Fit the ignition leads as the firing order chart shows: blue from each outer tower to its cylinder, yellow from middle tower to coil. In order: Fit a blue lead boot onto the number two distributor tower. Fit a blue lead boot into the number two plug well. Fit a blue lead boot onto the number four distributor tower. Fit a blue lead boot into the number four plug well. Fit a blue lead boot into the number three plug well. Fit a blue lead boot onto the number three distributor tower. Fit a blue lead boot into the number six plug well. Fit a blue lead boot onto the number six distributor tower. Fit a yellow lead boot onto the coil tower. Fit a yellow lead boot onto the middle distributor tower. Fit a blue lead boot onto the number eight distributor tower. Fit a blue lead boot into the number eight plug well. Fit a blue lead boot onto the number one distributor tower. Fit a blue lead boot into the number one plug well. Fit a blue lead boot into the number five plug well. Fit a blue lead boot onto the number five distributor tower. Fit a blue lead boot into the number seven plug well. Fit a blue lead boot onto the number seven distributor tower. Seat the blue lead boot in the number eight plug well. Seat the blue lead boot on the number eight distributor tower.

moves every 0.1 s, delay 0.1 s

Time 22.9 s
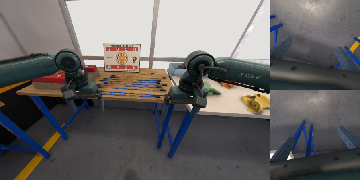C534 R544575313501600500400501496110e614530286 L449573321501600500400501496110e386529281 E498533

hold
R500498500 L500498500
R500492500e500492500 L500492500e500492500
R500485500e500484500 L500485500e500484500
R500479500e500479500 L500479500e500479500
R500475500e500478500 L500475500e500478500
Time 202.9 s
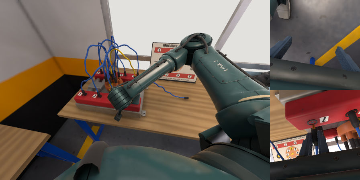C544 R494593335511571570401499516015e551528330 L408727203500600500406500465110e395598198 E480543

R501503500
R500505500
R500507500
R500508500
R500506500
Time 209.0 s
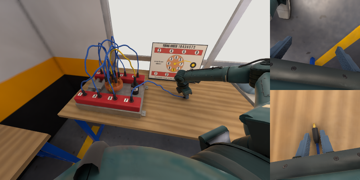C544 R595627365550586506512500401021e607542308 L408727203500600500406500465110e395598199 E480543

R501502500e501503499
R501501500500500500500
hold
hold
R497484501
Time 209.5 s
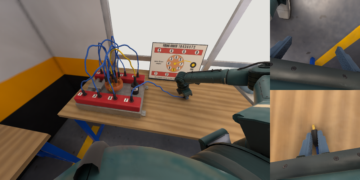C544 R596627365550586506512500401015e607542308 L408727203500600500406500465110e395598199 E480543

R492467503
R481458510
R471458516
R458466520
R450474520e467490527
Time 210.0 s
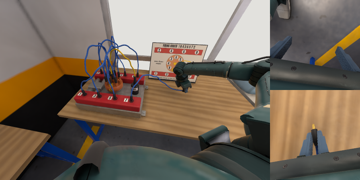C544 R588611369550586507512501401014e605538310 L408727203500600500406500465110e395598199 E480543

R446480518501498502500e467490524
R445484516504495505500e472491518
R447486516510489509500
R450487516515483514500
R452488514516480516500
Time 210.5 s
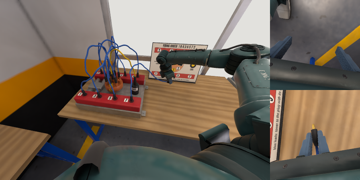C544 R557599379540589521524512404015e592533319 L408727203500600500406500465110e395598198 E480543

R451488512514479517500
R449488509511477517500
R447488507509476517500e503500498
R443487504504476518500e500500500
R440486501499476518500e492500505
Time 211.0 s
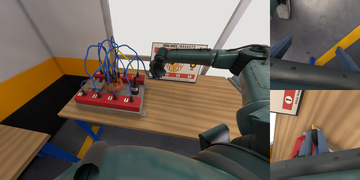C544 R528593384495588547551543426015e594534318 L408727203500600500406500465110e395598199 E480543

R438485497492479518500
R439484493484483518500
R445487489478490516500
R452488487475495514500
R458489486473500513500
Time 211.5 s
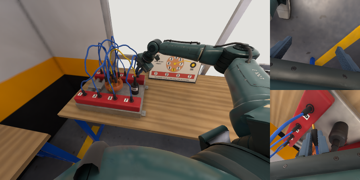C544 R496585380456588516558542430015e578536326 L408727203500600500406500465110e395598199 E480543

R465490486473504512500
R470492487473508511500
R473494488474510510500e479508505
R475496488476510510500e483509504
R479499490480510508500
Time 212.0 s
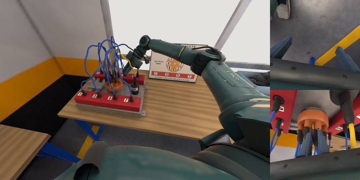C544 R480581373439577482544514411015e566540329 L408727203500600500406500465110e395598199 E480543

R488500494488507504500
R496500498
hold
R500500500500500500500
hold
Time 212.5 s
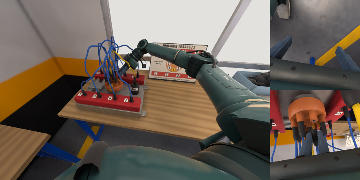C544 R474580370432568474535499406015e563543330 L408727203500600500406500465110e395598199 E480543

R500501499
R499502497
R498503496
R498503497
R499503499
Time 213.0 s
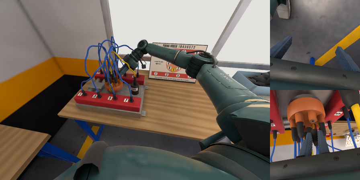C544 R473581369432569474535499406015e564544330 L408727203500600500406500465110e395598199 E480543

R500504500
R500505500
R500507500
R500509500
hold
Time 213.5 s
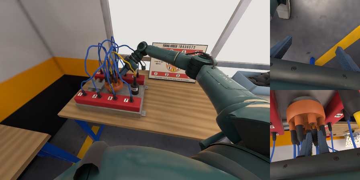C544 R473584369432569474535499406015e564546330 L408727203500600500406500465110e395598199 E480543

R500504500
hold
hold
R500510500
R500516500
R501517500
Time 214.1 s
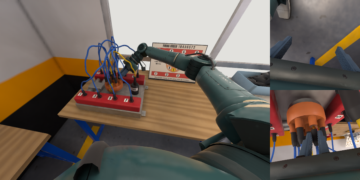C544 R473585369432568474535499406015e564546330 L408727203500600500406500465110e395598199 E480543

R501518500
R501518500
R501513500
R500507500
R499501500
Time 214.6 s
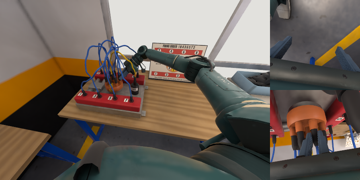C544 R473587370431567474535499406015e563548330 L408727203500600501406500465110e396598199 E480543

R499500500
R500499500
Re501496501
hold
hold
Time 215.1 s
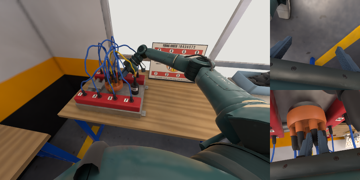C544 R473587369432568473535499406015e563546330 L408727203500600500406500465110e395598198 E480543

R500499500501501500512
hold
hold
hold
R502498500
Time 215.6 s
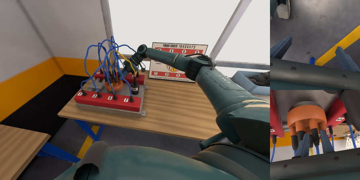C544 R473587369432568474535500406027e564546330 L408727203500600500406500465110e395598198 E480543

R512488504
R522478507499502501500
R523479506497511504500
R518486504496520507500
R521487510495525508500e544499485
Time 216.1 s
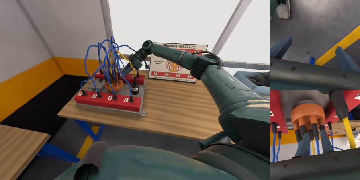C544 R481579372426565480524498403027e576545327 L408727203500600500406500465110e395598198 E480543

R530486516494525509503e542496483
R542485519496517506500
R554485518
R562489507504495497500
R570494493508487494540
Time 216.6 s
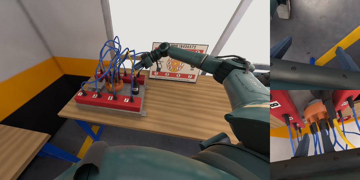C544 R499576376417556492502488401030e591546320 L409727202501600500406501465110e396598197 E480543

R575497482511485491500e532488480
R502497499500501501500 B500500500
hold
hold
R511497508505509499469
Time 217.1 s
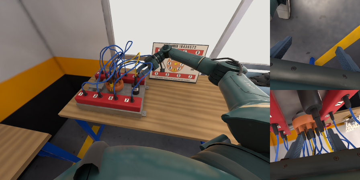C544 R503579371421555473523485404065e587548322 L409727203500600500406500465110e396598198 E480543

hold
R510495507
hold
R509495507
R508495507504506500500
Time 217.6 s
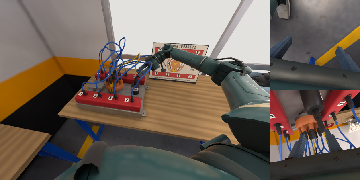C544 R503580371421556476520486403039e589547321 L409727203500600500406501465110e396598198 E480543

R507496506
hold
R507496506
R506496506
R506497505
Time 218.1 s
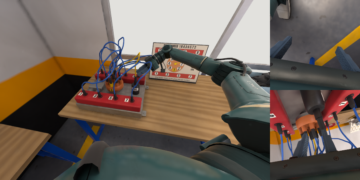C544 R502580371421556477519487403034e589547321 L409727203500600500406501465110e396598198 E480543

R506497504
hold
hold
hold
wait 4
R507500510507501495500
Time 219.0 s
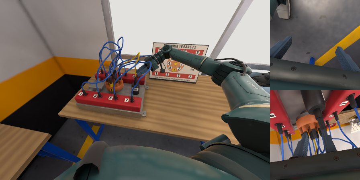C544 R502580371421557478518488402034e589548321 L409727203500600500406501465110e396598198 E480543

R507504514513499490500
R507505515515498489500
R507505515515497489500
R507505515516497488500
R506503515516496488500
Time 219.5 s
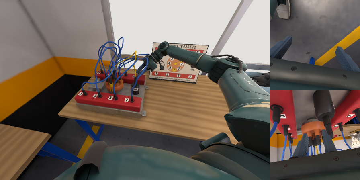C544 R502585376433573485526503403034e583544324 L408727203500600500406500465110e395598198 E480543

R507503512514494489500
R507503509512491490500
R508501505511488491500
R508499502509486492500
R508498501508485493500
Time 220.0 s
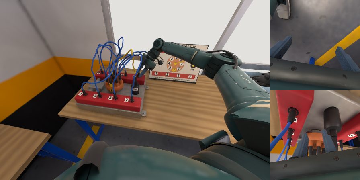C544 R505588380449585491543516411034e579542326 L408727203500600500406500465110e395598198 E480543

R509498500507485493500e494492503
R508500499506485493500e494491501
R507499498506484493500
R508500498505484493500
R507500499505484493500
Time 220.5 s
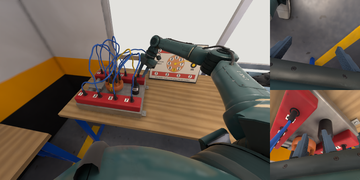C544 R509588380464592487569518430034e575538327 L408727203500600500406500465110e395598198 E480543

R507501498505485493500
R507501498505485494500
R507501498505484494500
R506501499505483493500
R506501499505484493500
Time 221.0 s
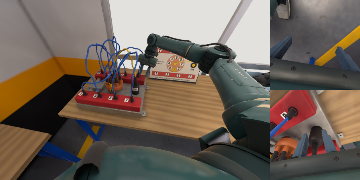C544 R513588379481598488591512459034e572536328 L408727203500600500406500465110e395598199 E480543

R506501499504486493500
R505501499502491496500
R501500500501497499500
R500500500
hold
